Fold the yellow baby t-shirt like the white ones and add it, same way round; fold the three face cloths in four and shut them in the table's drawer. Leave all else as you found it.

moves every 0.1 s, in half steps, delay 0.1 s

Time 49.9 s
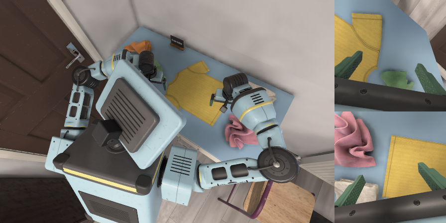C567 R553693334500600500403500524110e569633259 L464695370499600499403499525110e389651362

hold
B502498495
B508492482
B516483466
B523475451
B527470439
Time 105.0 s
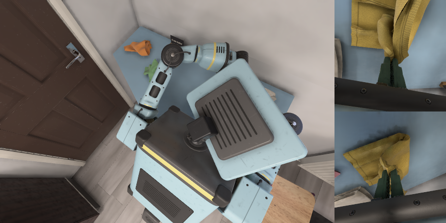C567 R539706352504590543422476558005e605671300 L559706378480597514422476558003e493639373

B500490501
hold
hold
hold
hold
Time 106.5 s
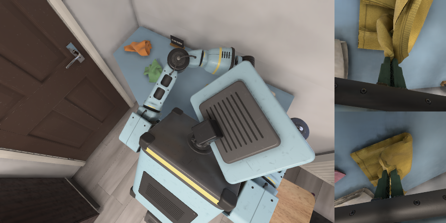C567 R543709349500589546423470557005e612674295 L563709375476596517423470557003e499645372

R511520489509500513500 L511520491509500511500
R509520491509500511500 L511520491509500511500
R507520493507500511500 L509520493509500511500
R507522493507500511500 L510520495509500509500
R508520495507500509500 L508520495507500509500
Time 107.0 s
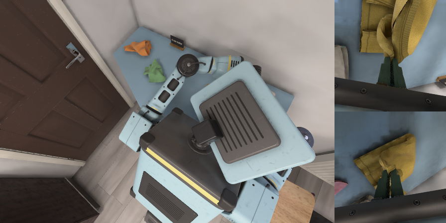C567 R546714347490584553427457554005e619683287 L566714373466591525427458554003e509648366

R508520495507500507500 L508520495507500507500
R505520493507500507500 L508520495507500507500
R505520493505500508500 L506520495507500507500
R506520495505500508500 L506520495505500508500
R506520497505500508500 L506520495505500508500
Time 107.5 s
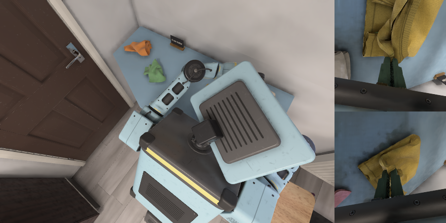C567 R548719345484580558431449551005e624690280 L568720372459586530431449551003e515653361

R504520496507500507500 L506520495507500507500
R504520496507500507500e510516477 L504520498507500507500
R502518498505500508500e510516477 L502518500507500507500
R502514500505500506500e506516481 L500516500505502506500
R500508500502500504500
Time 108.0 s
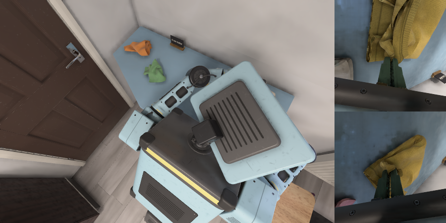C567 R549724344479576562435442549005e626696274 L569725371453581535434442548003e520657357

L500502500
hold
hold
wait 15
R500502500498500496510 L500502500498498496510
R500502500493500491507 L500502500493498493508
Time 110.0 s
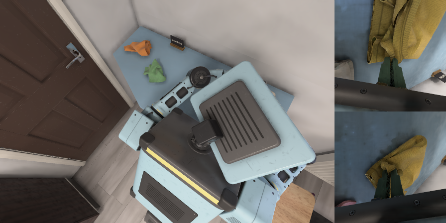C567 R549725344479575562435442549005e627697273 L569726371453581535435442548003e521658357

R500500502493500489500 L500502502491500491500
R500500502493500489504 L500502502491500489515
R500502500491500491500 L502502500493500489500e481488516
R500502498491500491512 L502500500493500489508
R500500500493500489500 L500500498491500491500
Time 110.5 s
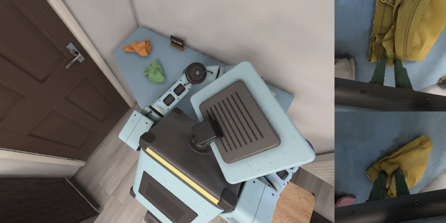C567 R549726344486581557430452552024e624694278 L569726371461588529429452552023e517656361

R500500500493500489506 L500502500491500491506
R500500500491500491500 L500502500493502489500
R502500500493500491500 L500502500493500489500
R500500500495500494500 L500500500
hold
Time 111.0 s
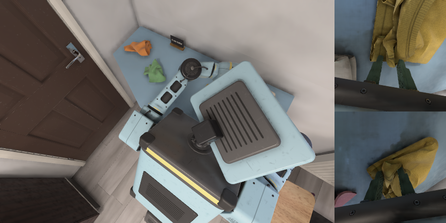C567 R549726344494586551426462555030e621690283 L569726371470593522425462555029e512655366

hold
hold
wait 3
R498500502 L498500502
hold
hold
